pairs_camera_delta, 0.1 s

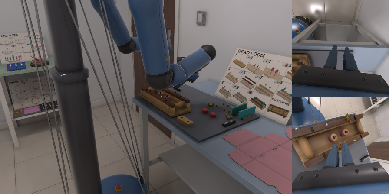R 155 -66 1123, -52 58 63, -25 -81 54, 14. L 138 -211 1465, 17 94 31, 90 -27 33, 20. Base. Camera 515, -2 -92 -39

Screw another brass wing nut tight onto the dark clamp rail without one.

R: position x=+3 y=-16 z=+6 rotation rx=+4.2 ry=-1.1 rz=+7.6 grip=-14 | L: position x=+3 y=+0 z=-36 rotation rx=-4.8 ry=+5.4 rz=-6.0 | base forward=+0 left=+0 turn_left=+0.0
